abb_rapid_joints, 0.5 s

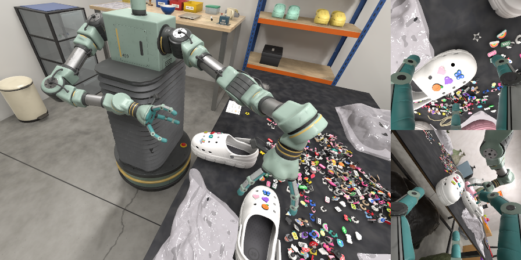R joints 61 4 -100 107 -4 -18 133, 297 298 92, -4 99 -14, 86 11 50, 120, tips 0 -74 146, 50 29 146, -63 37 146. L joints 64 62 -26 44 100 -130 17, 460 693 103, 7 0 -100, -100 0 -7, 142, tips 0 82 146, 71 -41 146, -71 -41 147. Torso joints 167. Camera 847 579 583, -73 -24 -64, -36 93 7
T_ROB_R: MoveAbsJ [61.2,3.7,-100.2,107.1,-3.8,-17.6,132.6], vmax, fine, tool0;
T_ROB_R: g_MoveTo 120.2;
T_ROB_R: Set_thumb [0.0,-74.0,146.4];
T_ROB_R: Set_index [49.7,29.0,146.3];
T_ROB_R: Set_middle [-62.8,36.7,146.5];
T_ROB_L: MoveAbsJ [64.4,61.7,-26.1,44.1,100.2,-130.4,17.0], vmax, fine, tool0;
T_ROB_L: g_MoveTo 142.1;
T_ROB_L: Set_thumb [0.0,81.9,146.4];
T_ROB_L: Set_index [71.1,-41.0,146.4];
T_ROB_L: Set_middle [-71.1,-41.0,146.6];
Set_torso [167.4];

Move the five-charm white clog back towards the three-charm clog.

T_ROB_R: g_MoveTo 120.4;
T_ROB_R: Set_thumb [0.0,-73.0,146.5];
T_ROB_R: Set_index [49.2,28.8,146.4];
T_ROB_R: Set_middle [-63.0,36.6,146.5];
T_ROB_L: MoveAbsJ [44.8,79.3,-25.8,80.8,132.1,-132.8,35.5], vmax, fine, tool0;
T_ROB_L: Set_thumb [0.0,82.2,146.4];
